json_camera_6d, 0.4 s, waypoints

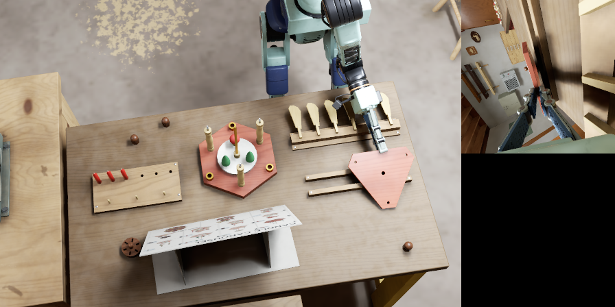R 457 -21 1846, 32 94 -8, -1 9 100, 9. Base. Camera 1747, -4 -43 -90
{"arm": {"position": [0.457, -0.021, 1.846], "rotation": [-0.947, 0.319, -0.041, -0.012, 0.090, 0.996], "gripper": 0.009}, "base": [0.000, 0.000, 0.000]}

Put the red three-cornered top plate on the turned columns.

{"arm": {"position": [0.351, -0.009, 1.738], "rotation": [-0.943, 0.333, 0.018, 0.110, 0.260, 0.959], "gripper": 0.000}, "base": [0.000, 0.000, 0.000]}
